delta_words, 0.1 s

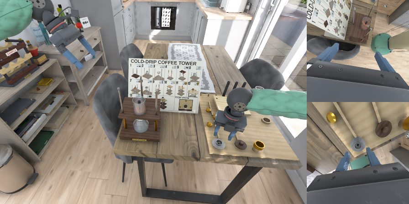R 311 559 413, 0 100 0, 92 0 -40, 50. L -267 266 569, 53 85 -5, -10 0 -100, 110. Base. Camera 646, 0 66 75, 100 0 0

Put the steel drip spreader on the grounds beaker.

R right 3 down 9 away 1 tipaway 0 L down 1 away 1 B500500500
